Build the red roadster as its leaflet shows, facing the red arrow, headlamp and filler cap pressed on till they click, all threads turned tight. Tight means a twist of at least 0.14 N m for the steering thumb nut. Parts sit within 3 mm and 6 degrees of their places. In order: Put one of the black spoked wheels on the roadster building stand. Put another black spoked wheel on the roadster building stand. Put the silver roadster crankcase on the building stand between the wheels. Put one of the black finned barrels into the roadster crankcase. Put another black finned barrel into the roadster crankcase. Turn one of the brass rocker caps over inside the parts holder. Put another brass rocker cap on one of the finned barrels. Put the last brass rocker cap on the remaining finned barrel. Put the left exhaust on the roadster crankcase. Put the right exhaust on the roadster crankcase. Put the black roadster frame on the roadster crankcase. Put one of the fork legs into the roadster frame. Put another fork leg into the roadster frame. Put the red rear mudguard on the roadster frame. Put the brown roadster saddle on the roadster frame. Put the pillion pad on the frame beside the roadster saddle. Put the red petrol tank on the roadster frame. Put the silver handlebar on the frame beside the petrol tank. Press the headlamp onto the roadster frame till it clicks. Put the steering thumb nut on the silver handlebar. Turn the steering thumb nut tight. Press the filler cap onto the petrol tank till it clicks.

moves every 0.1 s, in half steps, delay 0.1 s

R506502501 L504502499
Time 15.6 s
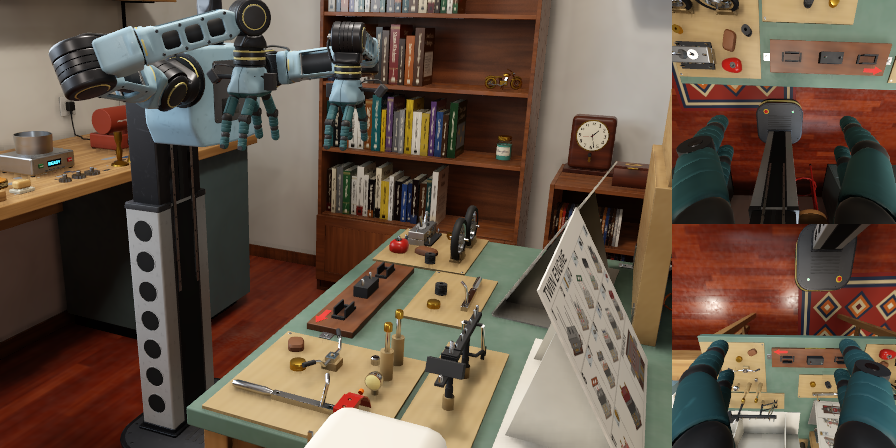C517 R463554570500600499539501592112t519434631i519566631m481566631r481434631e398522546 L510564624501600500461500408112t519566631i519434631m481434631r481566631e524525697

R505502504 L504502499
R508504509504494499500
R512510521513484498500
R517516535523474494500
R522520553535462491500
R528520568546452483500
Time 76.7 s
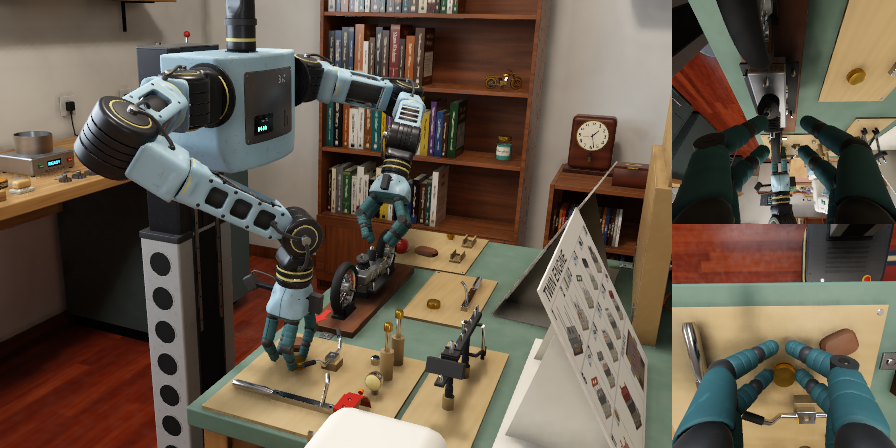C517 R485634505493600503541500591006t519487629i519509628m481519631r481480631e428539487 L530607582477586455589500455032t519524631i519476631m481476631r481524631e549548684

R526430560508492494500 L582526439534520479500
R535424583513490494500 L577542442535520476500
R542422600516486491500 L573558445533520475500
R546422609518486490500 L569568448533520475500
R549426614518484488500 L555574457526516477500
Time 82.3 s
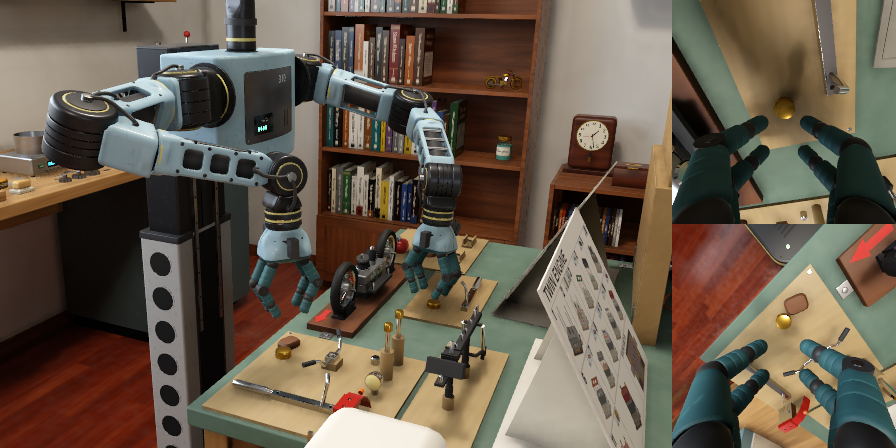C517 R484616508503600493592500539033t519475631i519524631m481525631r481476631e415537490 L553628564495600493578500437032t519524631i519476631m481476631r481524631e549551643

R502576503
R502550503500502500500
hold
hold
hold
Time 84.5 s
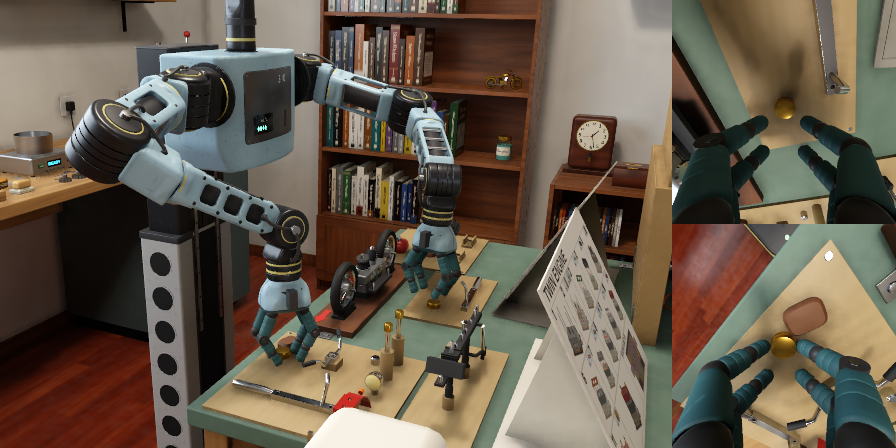C517 R484636508503600492594500535027t518478631i519521631m481519631r481481631e426541488 L553628564495600493578500437032t519524631i519476631m481476631r481524631e549551643

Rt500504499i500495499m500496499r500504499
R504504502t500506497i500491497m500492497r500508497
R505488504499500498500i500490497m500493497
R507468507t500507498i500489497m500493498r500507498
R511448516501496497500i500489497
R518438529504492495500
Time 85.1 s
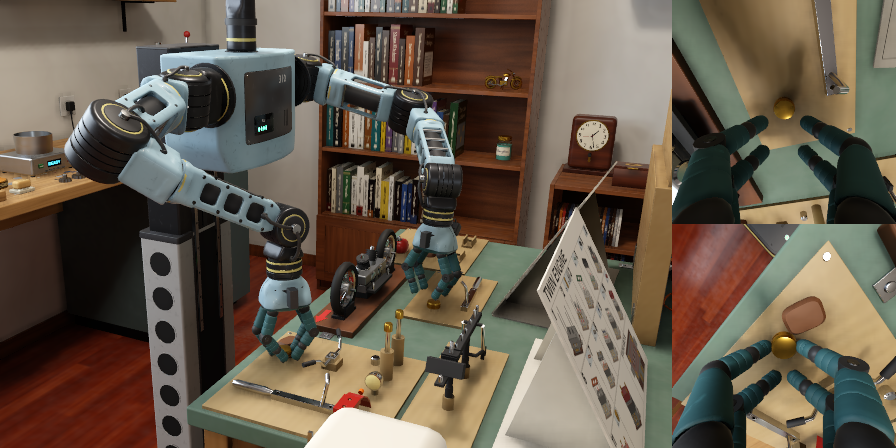C517 R484634509503600492594500535024t518480630i519520631m481510628r481490629e425541488 L553628564494600493578500437032t519524631i519476631m481476631r481524631e549551643

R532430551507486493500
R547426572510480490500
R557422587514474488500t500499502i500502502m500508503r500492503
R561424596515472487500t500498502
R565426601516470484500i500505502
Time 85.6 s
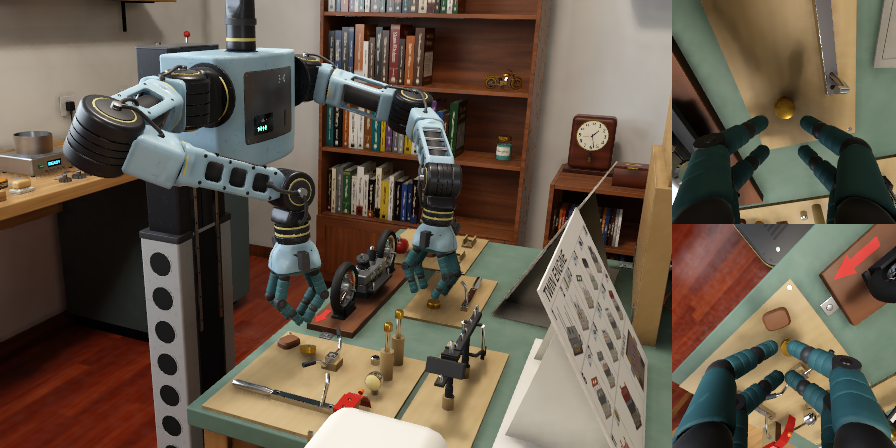C517 R490620518509600497590493544009t518486630i519511629m481509629r481491629e425539488 L553628564495600493578500437032t519524631i519476631m481476631r481524631e549551643

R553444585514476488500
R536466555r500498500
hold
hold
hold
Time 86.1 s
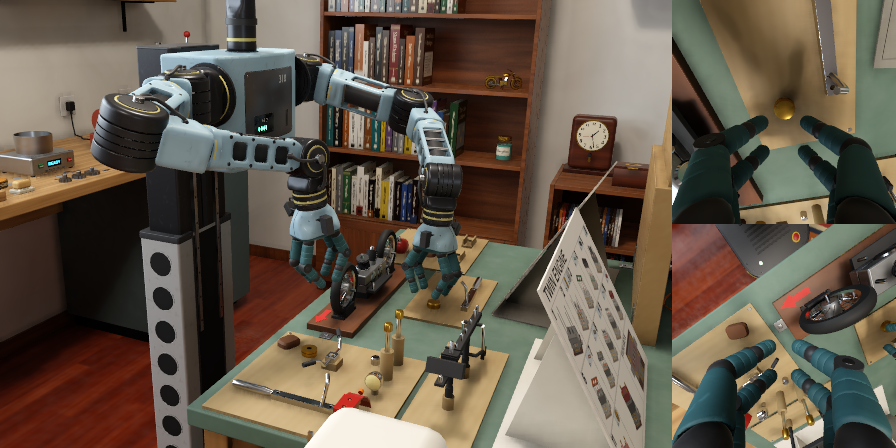C517 R499609532516599506582484555016t518484631i519516631m481516631r481484631e434537486 L553628564494600493578500437032t519524631i519476631m481476631r481524631e549551643

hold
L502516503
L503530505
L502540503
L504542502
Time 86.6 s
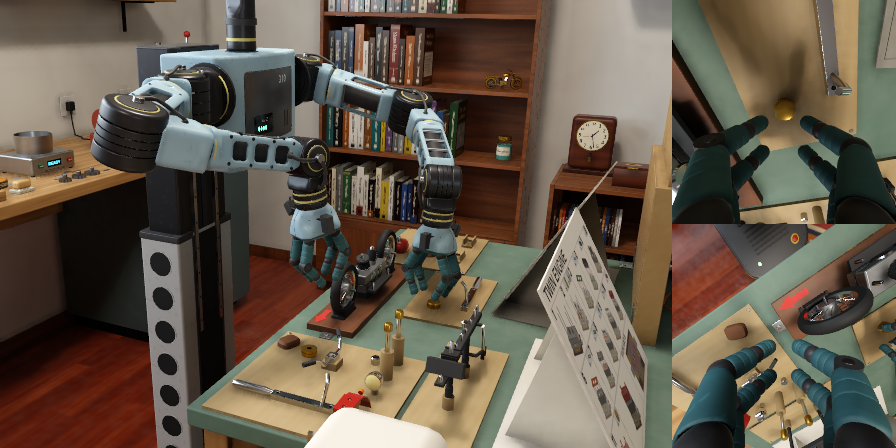C517 R499609533516598506581483555016t518484631i519516631m481516631r481484631e434537486 L553629564494600493578500437032t519524631i519476631m481476631r481524631e549552643

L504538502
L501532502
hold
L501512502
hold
